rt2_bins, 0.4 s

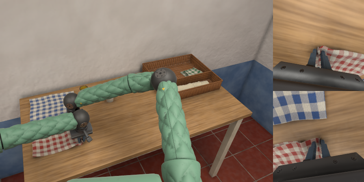R 823 -82 13, -1 2 -100, -7 -100 -2, 17. L 727 -82 15, 20 3 -98, 6 100 4, 15. Base. Camera -105 61 1019, 67 -39 -63, -48 -88 4

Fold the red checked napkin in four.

0 128 131 128 128 128 128 233 128 130 127 127 129 128 239 128 128 128
